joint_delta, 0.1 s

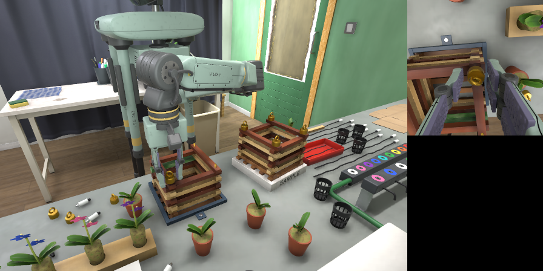R joints -33 106 75 102 71 101 -67, 668 -166 140, 0 0 -100, -10 -100 0, 32. Torso joints 581. Base. Camera 1097 -297 471, -79 41 -46, 47 88 -1

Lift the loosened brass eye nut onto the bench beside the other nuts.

R502496495499504507788500 T499 B500500500
